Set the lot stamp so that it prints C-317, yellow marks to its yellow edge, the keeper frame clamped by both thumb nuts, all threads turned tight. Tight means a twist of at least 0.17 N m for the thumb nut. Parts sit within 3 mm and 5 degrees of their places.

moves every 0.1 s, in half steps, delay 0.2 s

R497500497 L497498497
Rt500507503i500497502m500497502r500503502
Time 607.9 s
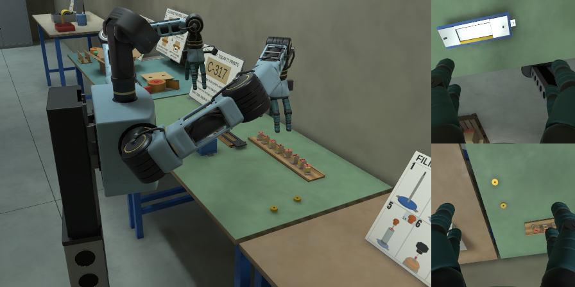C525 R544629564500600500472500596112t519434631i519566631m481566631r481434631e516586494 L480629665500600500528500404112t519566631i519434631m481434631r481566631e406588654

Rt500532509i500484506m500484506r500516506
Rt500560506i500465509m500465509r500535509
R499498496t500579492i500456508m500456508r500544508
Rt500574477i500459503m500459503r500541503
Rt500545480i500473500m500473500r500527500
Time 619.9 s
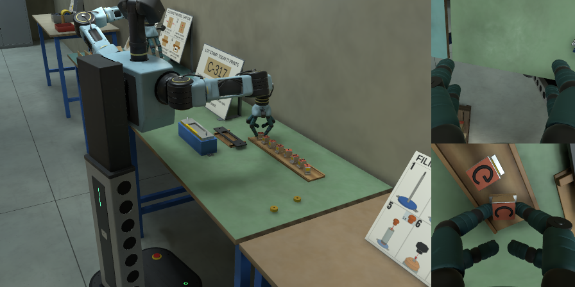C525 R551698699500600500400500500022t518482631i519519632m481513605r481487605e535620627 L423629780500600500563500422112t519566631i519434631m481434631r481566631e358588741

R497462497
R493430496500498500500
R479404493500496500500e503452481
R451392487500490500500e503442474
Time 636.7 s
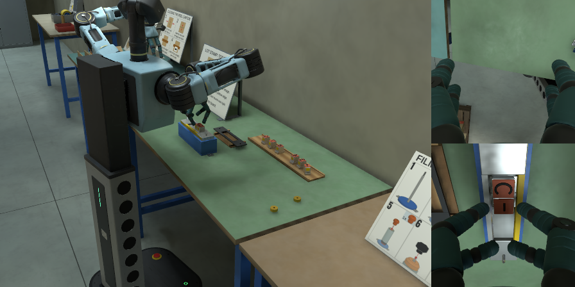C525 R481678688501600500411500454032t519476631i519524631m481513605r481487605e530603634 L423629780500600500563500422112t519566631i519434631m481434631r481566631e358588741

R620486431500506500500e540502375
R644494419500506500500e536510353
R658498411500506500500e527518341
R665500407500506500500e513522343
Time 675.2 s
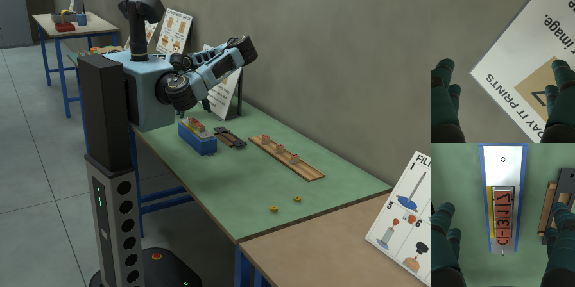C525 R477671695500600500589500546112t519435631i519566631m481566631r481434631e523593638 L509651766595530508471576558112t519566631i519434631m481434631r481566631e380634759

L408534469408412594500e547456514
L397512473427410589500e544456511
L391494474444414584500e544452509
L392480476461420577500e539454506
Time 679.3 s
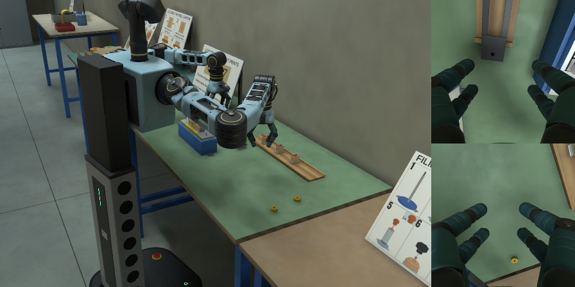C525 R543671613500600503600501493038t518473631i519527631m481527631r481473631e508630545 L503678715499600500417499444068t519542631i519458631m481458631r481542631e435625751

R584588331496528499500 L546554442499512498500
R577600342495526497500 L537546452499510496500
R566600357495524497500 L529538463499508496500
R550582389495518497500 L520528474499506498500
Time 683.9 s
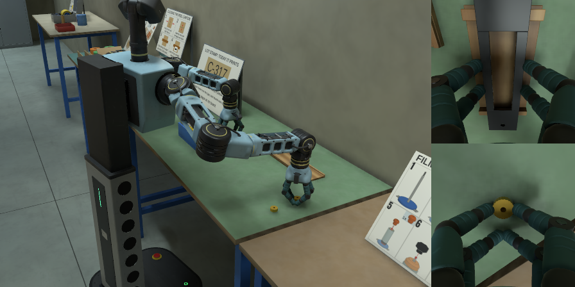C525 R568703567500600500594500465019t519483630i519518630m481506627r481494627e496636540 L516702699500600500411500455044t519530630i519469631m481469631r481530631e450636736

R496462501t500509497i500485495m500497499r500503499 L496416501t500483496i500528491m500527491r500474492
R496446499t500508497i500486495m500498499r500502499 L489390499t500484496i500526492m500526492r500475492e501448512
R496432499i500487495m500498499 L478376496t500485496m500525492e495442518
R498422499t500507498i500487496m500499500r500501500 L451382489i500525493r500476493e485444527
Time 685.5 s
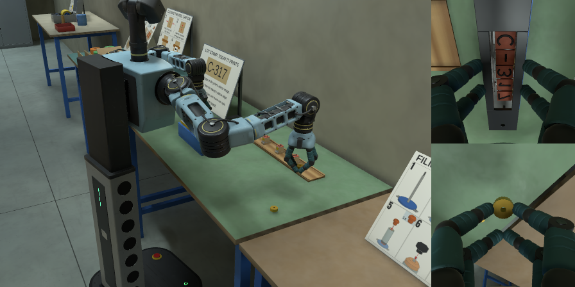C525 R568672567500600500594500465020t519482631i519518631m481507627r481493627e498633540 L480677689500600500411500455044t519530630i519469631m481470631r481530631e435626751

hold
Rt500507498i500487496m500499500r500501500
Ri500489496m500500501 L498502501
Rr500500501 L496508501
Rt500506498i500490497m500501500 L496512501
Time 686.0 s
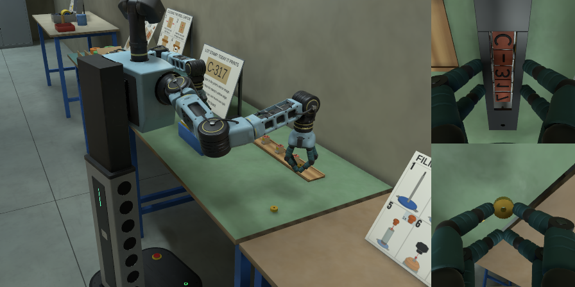C525 R568671567500600500594500465020t519483631i519518631m481507627r481493627e498632540 L480677689500600500411500455044t519530631i519469631m481470631r481530631e435627751

Rr500499500 L496516501
Rt500505499i500491498m500501500r500499500 L496520499
Rm500502500r500498500 L496524499499502498500
L496526501
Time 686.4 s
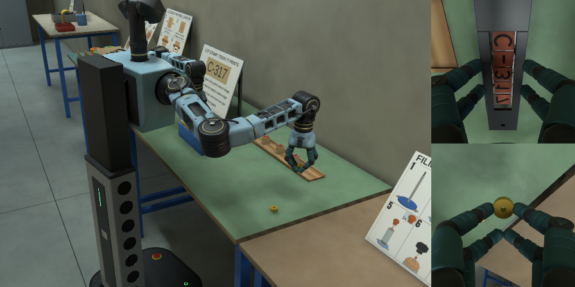C525 R568671567500600500594500465020t519483631i519519631m481508628r481492628e498632540 L480679689500600500411500455044t519530631i519469631m481470631r481530631e435628751

Ri500492497 L496524501
Rm500501501r500499501 L498520501500500500500
Rt500505499 L498516501
Rr500499500
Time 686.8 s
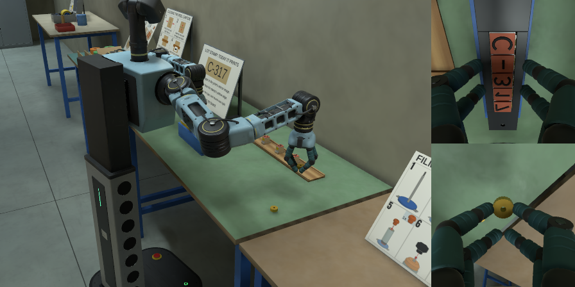C525 R568671567500600500594500465020t519482631i519519631m481510628r481491628e498632540 L480683689500600500410500456044t519530631i519469631m481470631r481530631e435629751

hold
Ri500493498m500501500r500499500
Rt500504498i500494498r500498500
Ri500495499m500502501r500498501
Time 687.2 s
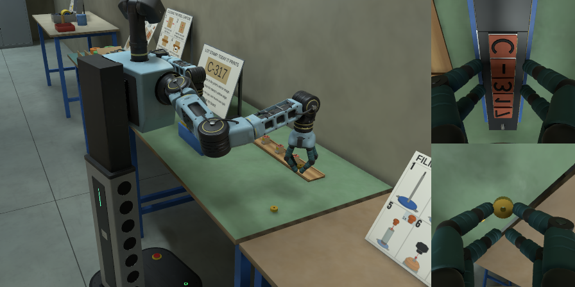C525 R568671567500600500594500465020t519482631i519518631m481510629r481490629e498632540 L480685689500600500410500455044t519530631i519469631m481470631r481530631e435630751

Rt500504499
Rt500506498i500491497m500498499r500502499 Lt500486497m500523494r500478494
Rt500507498i500487496m500495498r500506498 Lt500493499i500512498m500512498r500488498
Ri500488496r500505498 Lt500499500i500499500m500500499r500499500
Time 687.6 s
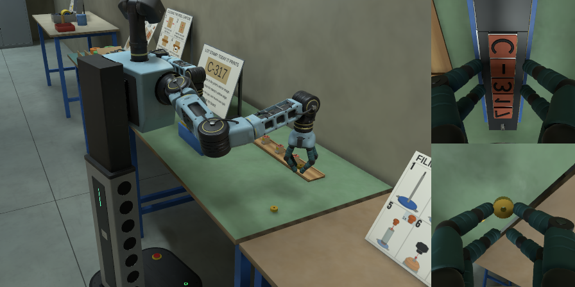C525 R568671567500600500594500465021t519482631i519519631m481512630r481488629e498632540 L480685689500600500410500455044t519530631i519469631m481470631r481530631e435630751

Lt500502500i500498500m500498500r500502500
Ri500490497m500499500r500501500 Lt500504500i500496500m500496500r500504500
Rt500505499i501491497m500501501r500499501 Lt500509500i500493500m500493500r500508500
Rm500502501r500498501 Lt500509500i500493500m500493500r500508500
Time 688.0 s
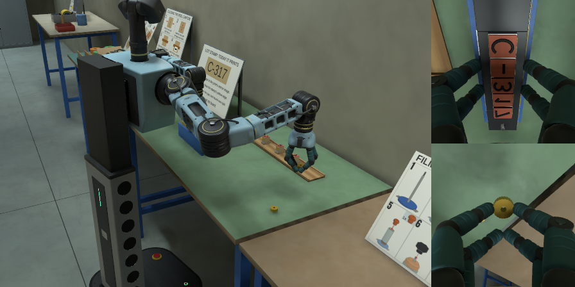C525 R568671567500600500594500465020t519483631i519519631m481508628r481492628e498632540 L480685689500600500410500455048t519531631i519467631m481467631r481531631e435630751

Ri501492498m500502501r500498501 Lt500505500i500495500m500495500r500506500
Rt500504499i501493498m500503501r500497501 Li500498500
R496494501i501494498m500503501r500496501 L496494501r500501500
R496484501t500503499i501495499m500504501r500496501 L496480501
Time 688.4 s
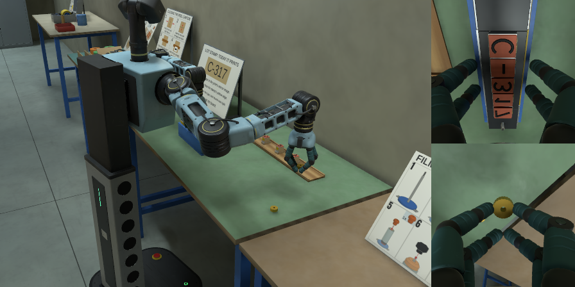C525 R568671567500600500594500465020t519482631i519519631m481509629r481491629e498632540 L480685689500600500410500455063t519540631i519461631m481461631r481539631e435630751

R495466504i501496499e504484499 L499458502500498500500
R493446506e508468498 L504434505500492500500
R490426509t500504499i501493498m500499500r500501500e510460497 L517426516500478500500e504460501
R489414513i501492497m500498499r500502499e510456499 L534438532500458500500
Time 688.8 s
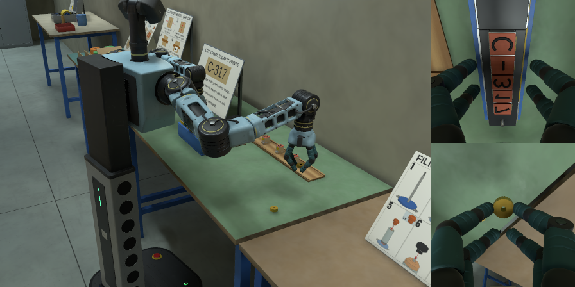C525 R568670567500600500594500465021t519482631i519519631m481512630r481488630e498632540 L480683689500600500411500455063t519540631i519461631m481461631r481539631e435629751

R486406516t500505498i501491497m500497499r500503499e515458502 L558458552500434500500
R485402521i501492497e520456505 L579478569500410500500
R483402521i501492498m500499500r500501500e521462507 L598490583502392499500
R483402521i501492498m500499500r500501500e521458509 L610496590501380498500e514492492
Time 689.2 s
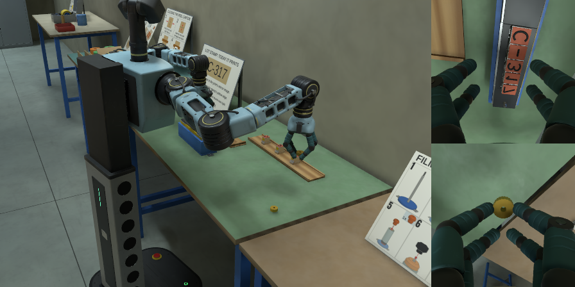C525 R567658568501600500594500465020t519482631i519519631m481511629r481489629e499626540 L484673693500600500420500440063t519540631i519461631m481461631r481539631e435624752

R484404517t500506498i501490497m500498499r500502499e517448508 L611500587501380498500e533496478
R487408512i501490497e511436509 L605500581501388498500
R489418511t500505499i501490497r500501500e509434510 L587500567501408498500
R492436510i501491497e505444509 L566500550503430497500
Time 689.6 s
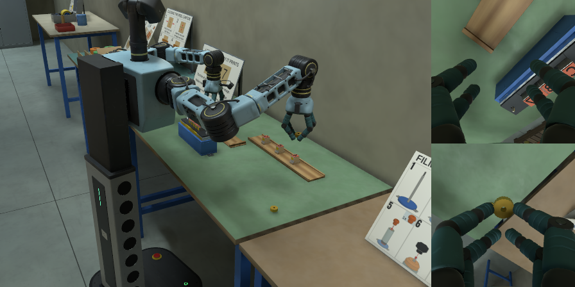C525 R565643571501600500594500465020t519483631i519519631m481510629r481490629e501619541 L501672706499600499467499405063t519540631i519461631m481461631r481539631e438623750

R494458508e502458508 L542500532503456497500
R495476505e504480505 L521500517503476497500
Ri501492498m500502501r500499501e503490503
Rt500504499i501493498r500498501
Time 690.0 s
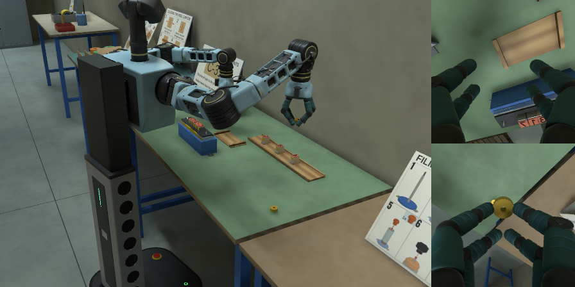C525 R564632573500600500594500465020t519482631i519519631m481509628r481491629e502610542 L513672715499600499510500400063t519540631i519461631m481461631r481539631e443623746

Ri501494498m500503501r500497501
Rt500503499i501494498m500503501
Ri501495498r500497500
Ri501495498 B500499497
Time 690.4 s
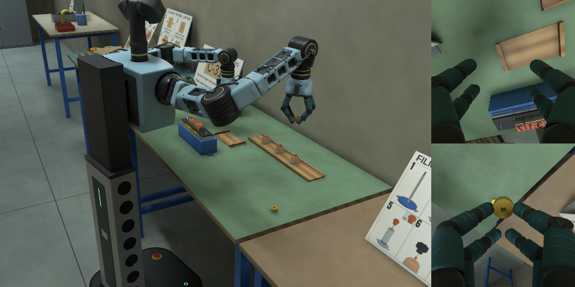C525 R564631573500600500594500465021t519482631i519519631m481511629r481489630e502609542 L514672716500600501514500401063t519540631i519461631m481461631r481539631e443623745

Rt500504499i501494498r500500499 B499495490
Rt500505498i501491497m500498499r500503499 B497489479
Rt500507498i501490497m500496499r500505499 B496483468
Ri501489497m500495499r500505499 B494478457
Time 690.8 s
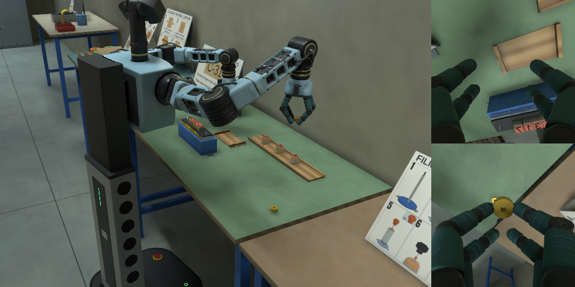C525 R563631570500600500593500463021t519482631i519519631m481512630r481487629e501609540 L516672713500600500512500401063t519540631i519461631m481461631r481539631e445623744

Ri501488496m500496498 B493473447
Ri501489496m500498499 L498498499 B491468439
Rt500505498i501491497m500501500r500499500 B490465432
Rt500504499i501493498m500503501r500497501 B489463426
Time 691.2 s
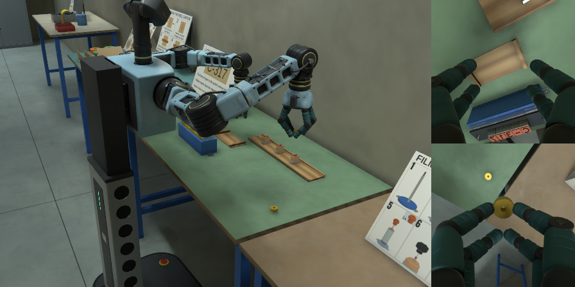C525 R556631541500600500587500451020t519483631i519518631m481508628r481492628e492609523 L529672690500600500499500400063t519540631i519461631m481461631r481539631e461623732

Ri501494498m500504501r500496501 B488461422
Ri501494498m500503501 B488459420
Ri501493498 B487458419
Ri501492498m500499500r500501500 B488459420
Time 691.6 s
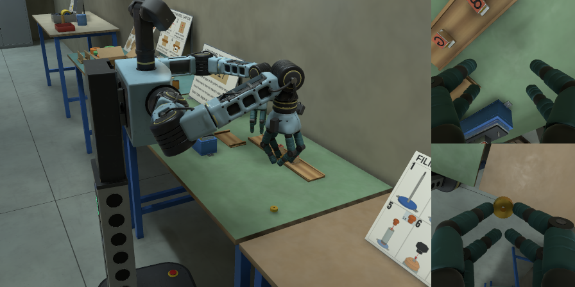C525 R538631498500600500574500433021t519482631i519519631m481510629r481490629e472609495 L544672649500600500477500403063t519540631i519461631m481461631r481539631e486622706

Rt499506498i501491497 B488461423
Ri501491497r500502499 B489463427
Ri501491498 B490465432
Rt500505499i501492498 B491469439
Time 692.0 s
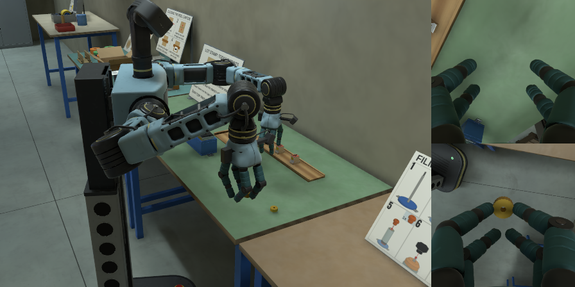C525 R508631458500600500557500418020t519482631i519519631m481510629r481490629e443609470 L549672603500600501455501411063t519540631i519461631m481461631r481539631e506622672

Ri501492497 B493474448
Ri501492497r500499501 B494479458
Rt500504499i501492498m500501501 B496484469
Ri501494498m500502501r500498501 B497489480
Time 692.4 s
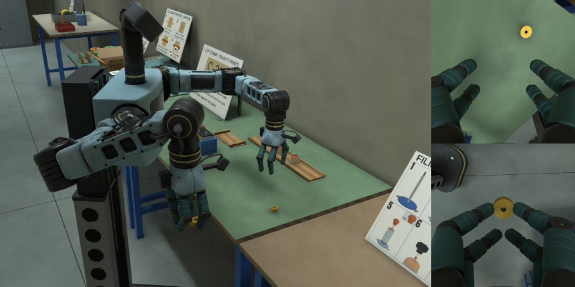C525 R481631433500600500542500409020t518482631i519519631m481510629r481491628e417609456 L546672569501600501440501420063t519540631i519461631m481461631r481539631e516623643

Rt500504499i501495499r500498501 B499495491
Rt500503499i501495499m500503501r500497501
Ri501496499r500497501
Ri501496499
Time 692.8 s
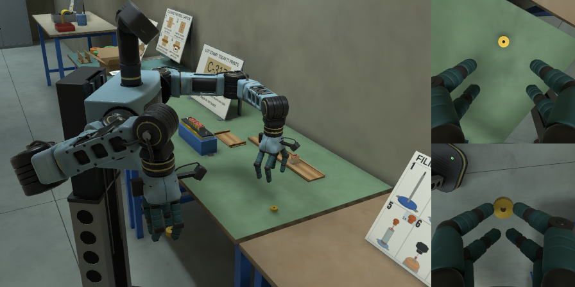C525 R472631427500600500537500407021t518482631i519519631m481511630r481489629e407609452 L544672560501600500436501423063t519540631i519461631m481461631r481539631e518623632

Rt500502499
Rt500503499i501495498
Ri501494498m500499500r500501500
Rt500504499i501492498m500498499r500502499
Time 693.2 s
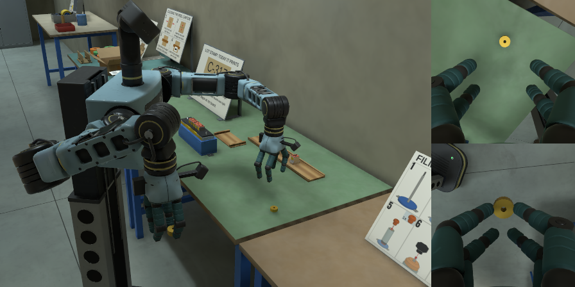C525 R472631427500600500538500407021t518482631i519519631m481513630r481487630e407609452 L544672560501600500437501423063t519540631i519461631m481461631r481539631e518623632

Rt500505499i500492498m500497499r500503499
hold
hold
Rt500504499i500493498m500501500r500499500
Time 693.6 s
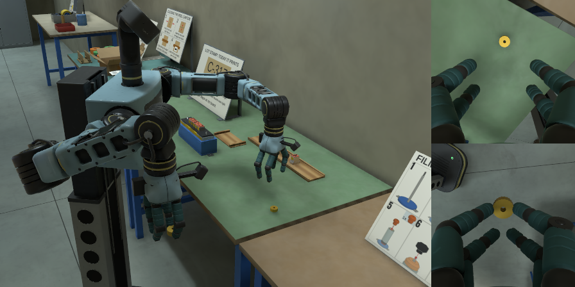C525 R472631427500600500538500407021t518482631i519519631m481511630r481488629e407609452 L544672560501600500437500423063t519540631i519461631m481461631r481539631e518623632

Rt500503499i500495499
Rm500503501r500497501
Rt500502499i500496499 L499500502t500495500i500505500m500505500r500495500
L499510502t500497500i500503500m500503500r500497500
L499524502t500489499i500516498m500516498r500484498
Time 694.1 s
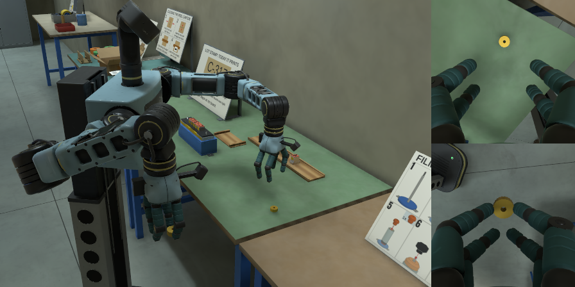C525 R472631427500600500538500407021t518482631i519519632m481512630r481488630e407609452 L544672560501600500437501423063t519539631i519461631m481461631r481539631e518623632

Rt500504499i500493498m500499500r500501500 L498550501t500495500i500505500m500505500r500495500
Rt500505499i500492497m500497499r500503499 L498578501t500495500i500505500m500505500r500495500
L498598499t500498500i500503500m500503500r500497500
Rm500498499 L498606499t500488498i500518496m500518496r500482496
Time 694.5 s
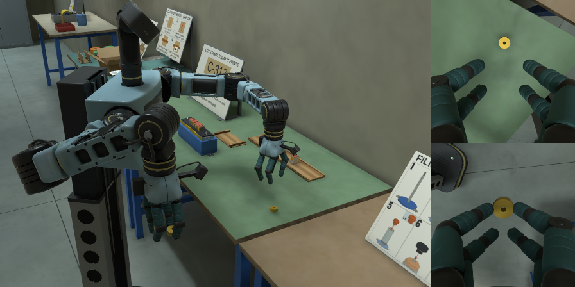C525 R472631427500600500538500407021t518482631i519519632m481513630r481487630e407609452 L544676560500600500437501423045t519531630i519470631m481470630r481530630e518624632

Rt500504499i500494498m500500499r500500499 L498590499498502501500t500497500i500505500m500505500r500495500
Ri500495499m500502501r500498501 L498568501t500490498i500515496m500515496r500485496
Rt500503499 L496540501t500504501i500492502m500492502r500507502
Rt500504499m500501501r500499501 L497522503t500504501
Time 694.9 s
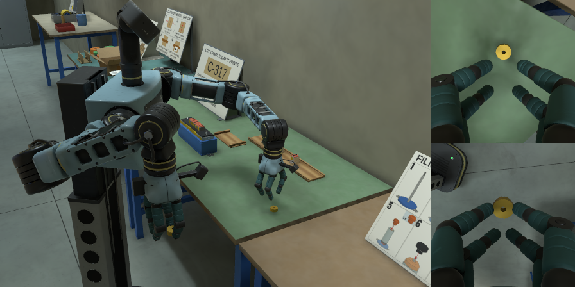C525 R472631427500600500538500407021t518482632i519519631m481511629r481489629e407609452 L544692559500600500436500423029t519524630i519479629m481480629r481521629e517631631

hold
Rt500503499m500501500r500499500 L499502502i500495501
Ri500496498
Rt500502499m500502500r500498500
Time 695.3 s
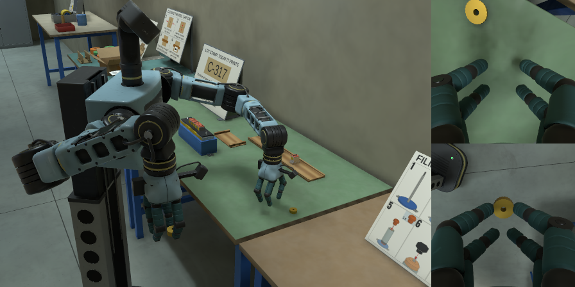C525 R472631427500600500538500407021t518482631i519519632m481512630r481487630e407609452 L544696559500600500436500423038t519527631i519473631m481473631r481526631e517634631

Ri500496499 L499496502r500501500
Rt500504499i499493498m500499499r500501499 L499488502
Rt500506498i499490497m500495498r500505498 L499474502e505482495
Rt500508497i499488496m500493497r500507497 L499450502
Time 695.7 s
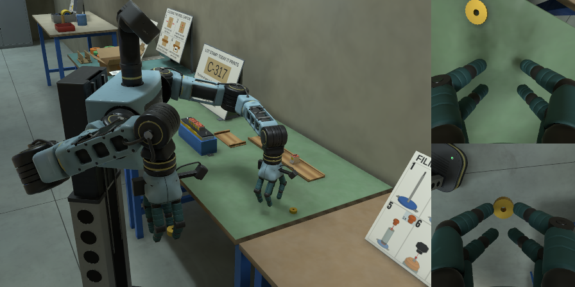C525 R472631427500600500538500407021t518482631i519519631m481514630r481486630e407609452 L544695559500600500436500423039t519528631i519473631m481472631r481527631e517634631

Ri499488496r500506498 L498426501
Rt500507498i499488496m500496499 L498408501500498500500
Ri499489496m500499500 L499402502
L499414502
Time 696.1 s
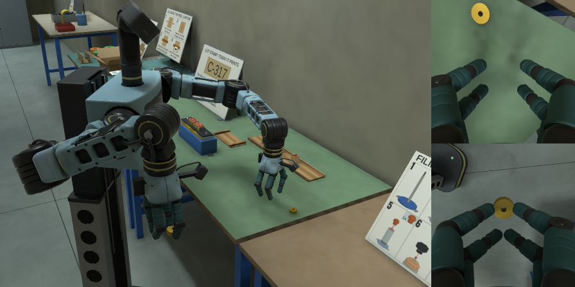C525 R472631427500600500538500407020t518483631i519519631m481508628r481492628e407609452 L544688559500600500436500423039t519528631i519473631m481472631r481527631e517631632

Rt500506499i499490497m500501501r500499501 L497434503
Rt500505499i499491497 L499458502
Ri499492498m500502501r500498501
Rt501504499i499493498m500503501r500497501 L499490502
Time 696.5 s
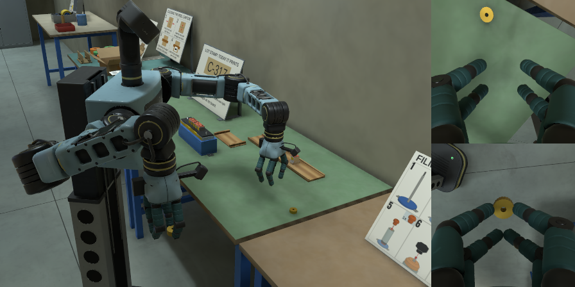C525 R472631427500600500538500407020t518483631i519519631m481508628r481492628e407609452 L544675559500600500437500423039t519528631i519473631m481472631r481527631e518625632

Rt501503499i499495499m500504501r500496501
Ri499495499m500504501r500496501
Rt500502499i499496499m500504501r500496501
Ri499495499m500502501r500498501 L499498502
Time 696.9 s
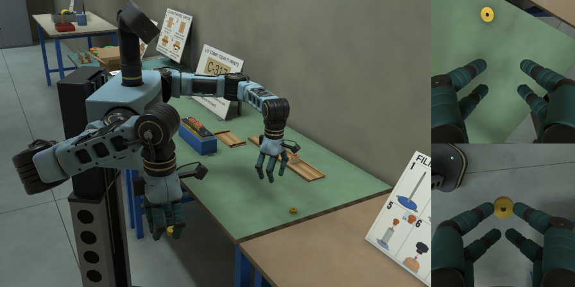C525 R472631427500600500538500407021t519482631i519519631m481511629r481489629e408609452 L544673559500600500437500423039t519528631i519473631m481472631r481527631e518624632

Rt500504499i499493498m500499500r500501500 L503492512500494500500
Rt500506498i499491497m500496499r500504499 L509488525500484500500
Ri499490496m500495498 L523486552500466500500
Ri499491497m500497499 L536492577500450500500e498492552
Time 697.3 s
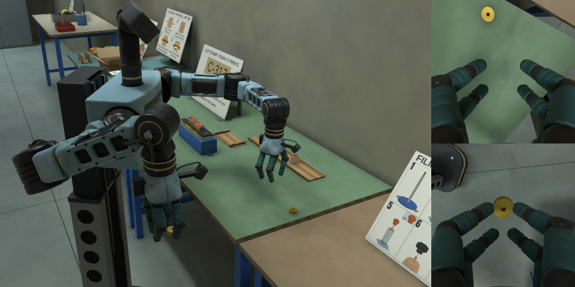C525 R472631427500600500538500407021t519482631i519519631m481513630r481487630e407609452 L544673560500600500438500422039t519528631i519473631m481472631r481528631e518624632

Rt500505499i499492498m500499500r500501500 L547496595500436500500
Rt500504499i499493498m500501500r500499500 L549498603500432500500
Ri499493498m500502501 L541498588500440500500
Rt500503499i499494498m500503501r500498501 L531498568502456499500
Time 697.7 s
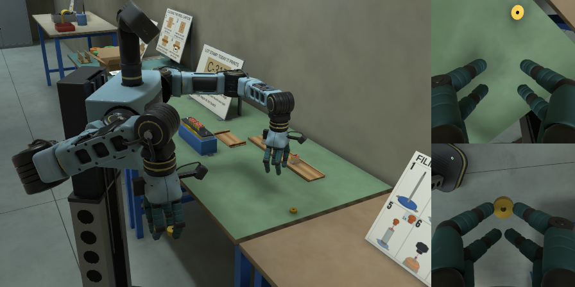C525 R472631427500600500538500407020t519482631i519519631m481510629r481490629e407609452 L550672571500600500460500408039t519528631i519473631m481472631r481528631e518623639

Ri499495498r500498501 L519500540502472499500
Rr500498501 L510500522
L503500510
Ri500494498
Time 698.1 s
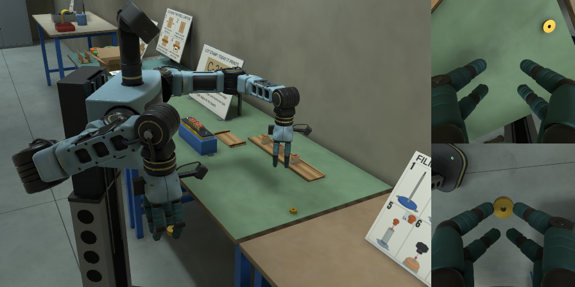C525 R472631427500600500538500407021t519482631i519519631m481512630r481488630e407609452 L555672581500600500483500402039t519528631i519473631m481472631r481528631e516623646

Rt500504498i500493498m500499499r500501499
hold
Rt500505499i500492498m500498499r500502499 B500500499
Rt500507499i500489497m500496499r500504499 B501501490
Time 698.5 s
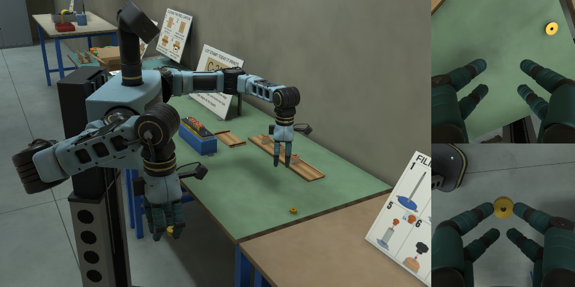C525 R472631427500600500538500407021t519482631i519519631m481512630r481488630e407609452 L555672581500600500484500401039t519528631i519473631m481472631r481528631e516623647

Rt500509497i500485495m500493497r500507497 B504503474
Ri500487496m500495498r500505498 B507506456
Rt499506498i500490497m500499500r500501500 B509507445
Rt499504499i500492498m500503502r500497502 B509507443
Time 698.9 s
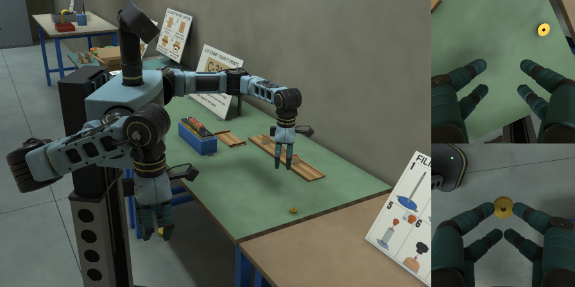C525 R466631426500600500533500406019t519483631i519518631m481507628r481493628e404609453 L556672575500600500479500402039t519528631i519473631m481472631r481528631e519623644

Ri500492498m500504502 B508506451
Rt500503499i500493498r500496501 B505504466
Ri500494498m500504501r500496501
Rt500502500i500495499r500496501
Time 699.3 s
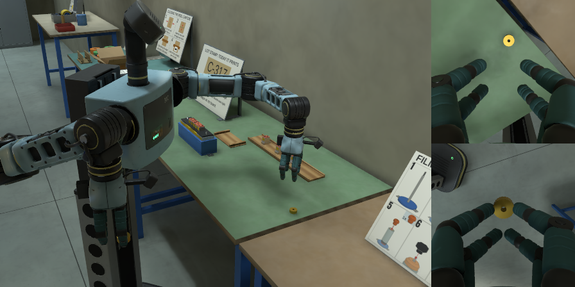C525 R447631423500600500518500402020t518483631i519519631m481510629r481491629e389609459 L559672557500600500465500406039t519528631i519473631m481472631r481528631e533623630

Ri500496499m500503501
Rt500503499i500494498m500501500r500499500
Rt500504499r500501500
Ri500495498r500501500
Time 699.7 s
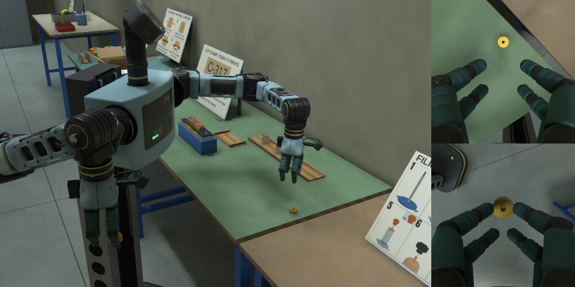C525 R445631423500600500517500401021t518482632i519519631m481513630r481487630e387609461 L559672556500600500463500407039t519528631i519473631m481472631r481528631e535623628

hold
Ri500494498
hold
Ri499495499r500499500
Ri499495499
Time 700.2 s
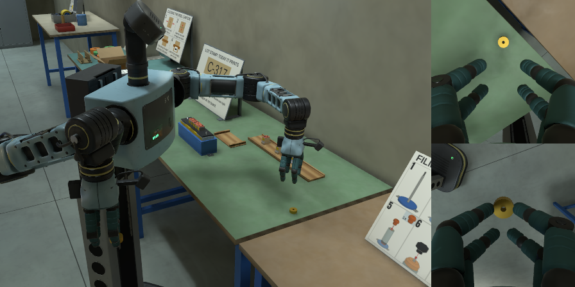C525 R445631423500600500517500401021t518482632i519519631m481513630r481488630e387609460 L559672556500600500463500407039t519528631i519473631m481472631r481528631e535623628

Ri499495499
Rt500503499
Ri499495498
Ri499495498 L499502502
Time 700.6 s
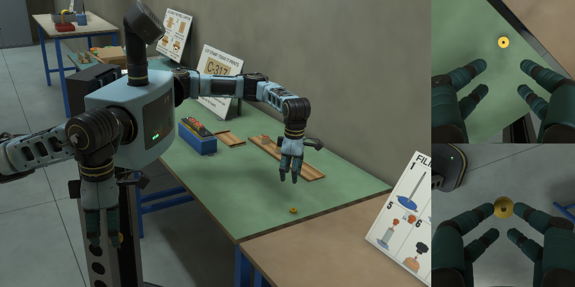C525 R445631423500600500517500401021t518482632i519519631m481513630r481487630e387609460 L559672556500600500463500407039t519528631i519473631m481472631r481528631e535623628

Ri499495498 L499512502
Ri499494499 L499528502
Rt500504499i499493499m500499500r500501500 L499556502
Ri499493498r500502499 L499582502
